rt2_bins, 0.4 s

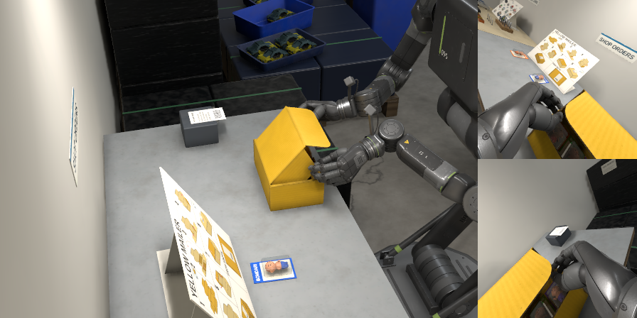R 461 -133 126, 84 40 -36, 42 -91 0, 1, tips 14 40 123, 21 58 125, 4 55 124, -13 56 121, -24 54 108. L 461 78 125, 85 -39 -36, -42 -91 -1, 1, tips 14 -42 123, 22 -59 125, 4 -57 125, -12 -53 121, -26 -56 109. Base. Camera 842 1338 1085, -11 -81 -58, -98 17 -5

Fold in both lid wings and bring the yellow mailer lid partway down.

0 128 126 128 128 128 128 255 129 127 128 128 128 128 128 128 128 128 127 128 128 127 128 128 131 128 128 128 128 255 126 136 131 128 121 130 128 125 129 128 127 128 129 129 128 128 128 128
